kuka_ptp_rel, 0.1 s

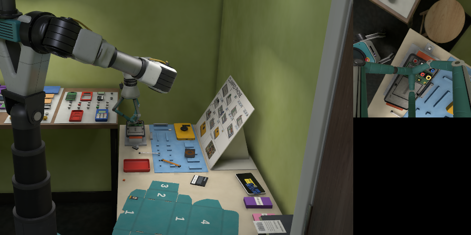R joints 60 29 -78 83 -116 83 -78, 520 -67 832, 1 0 -100, 65 -76 1, 0, tips 0 -4 165, 4 2 165, -4 2 165. Torso joints 460. Base. Camera -912 -1261 1677, 77 50 -39, 56 -82 4

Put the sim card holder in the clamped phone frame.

PTP_REL {A1 0.18, A2 0.06, A3 0.07, A4 0.18, A5 0.14, A6 0.22, A7 0.05}
GRIP(32.8)
SET_thumb({thumb_x 0.0, thumb_y -4.6, thumb_z 3.1})
SET_index({index_x 5.4, index_y 2.8, index_z 4.0})
SET_middle({middle_x -5.6, middle_y 2.7, middle_z 4.6})
